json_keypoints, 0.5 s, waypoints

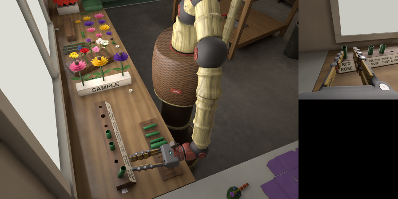R 653 -71 949, 47 -88 -9, -88 -47 0, 35. Base. Camera 1019 100 1772, -65 -20 -73, -30 95 0
{"arm": {"points": [596.8, 34.4, 960.3, 677.2, -58.2, 949.4, 629.0, -83.9, 949.5]}, "base": [0.0, 0.0, 0.000]}

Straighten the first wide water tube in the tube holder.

{"arm": {"points": [613.0, 39.4, 952.8, 693.5, -53.4, 946.1, 645.4, -79.1, 946.1]}}
